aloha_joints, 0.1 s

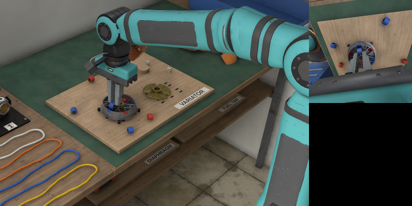R joints 3 -4 114 0 70 83, 594 -28 63, 0 0 -100, 100 8 0, 13. Camera -175 846 893, 48 -66 -58, -78 -63 7
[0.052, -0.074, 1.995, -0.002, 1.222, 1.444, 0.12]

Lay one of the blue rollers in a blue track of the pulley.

[0.050, -0.071, 1.998, -0.001, 1.216, 1.446, 0.00]
